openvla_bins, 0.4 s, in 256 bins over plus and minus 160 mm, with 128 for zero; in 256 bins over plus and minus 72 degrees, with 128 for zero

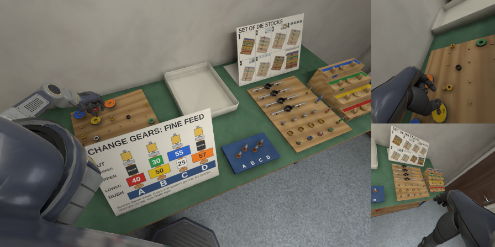R 527 51 313, 0 56 83, 40 -76 52, 96, tips 15 -12 123, 21 106 124, 4 106 125, -13 107 122, -28 104 102. L -396 -54 829, 0 57 82, -45 74 -51, 9, tips 15 -29 125, 15 -64 126, 7 -43 74, -10 -40 66, -22 -39 60. Base. Head 24 56. Camera 738, 0 -56 -83

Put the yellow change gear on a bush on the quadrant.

128 128 128 128 128 128 255 128 128 128 128 128 128 128 128 128 128 128 128 128 128 128 99 136 133 128 125 123 25 128 128 128 128 128 128 128 128 128 128 128 128 128 128 128 128 128 128 128 128
